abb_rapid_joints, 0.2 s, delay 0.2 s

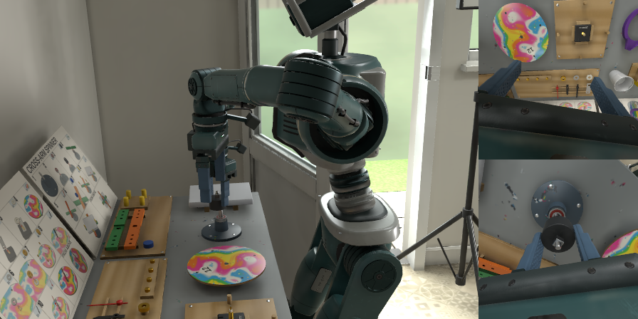R joints 72 45 -92 132 70 -87 43, 309 -137 928, 1 0 -100, -70 72 -1, 47. L joints 138 60 -124 132 -67 82 -131, 318 229 1108, 0 0 -100, 27 96 0, 110. Torso joints 453. Base. Camera 321 1279 1507, -5 -95 -31, -100 7 -3
T_ROB_R: MoveAbsJ [72.2,45.3,-92.1,131.5,70.0,-87.3,42.9], vmax, fine, tool0;
T_ROB_R: g_MoveTo 47.1;
T_ROB_L: MoveAbsJ [138.5,59.9,-124.1,132.5,-66.9,82.4,-131.5], vmax, fine, tool0;
T_ROB_L: g_MoveTo 110.0;
Set_torso [453.1];
Set_base [0.0,0.0,0.0];

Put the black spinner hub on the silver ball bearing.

T_ROB_R: MoveAbsJ [71.8,47.0,-93.9,133.1,68.4,-86.1,43.7], vmax, fine, tool0;
T_ROB_R: g_MoveTo 37.1;
T_ROB_L: MoveAbsJ [138.5,60.0,-124.1,132.4,-66.9,82.4,-131.6], vmax, fine, tool0;
